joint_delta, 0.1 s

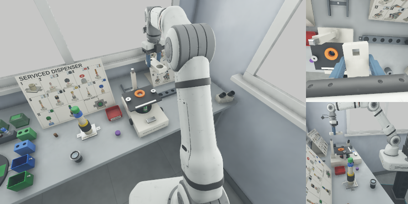R joints -6 33 67 0 80 -22, 677 61 1127, 0 0 -100, 47 -88 0, 52. Torso joints 493. Base. Camera 4 141 1525, 69 -8 -72, -11 -99 0

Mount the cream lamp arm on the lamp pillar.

R461495487501520608490 B500500500
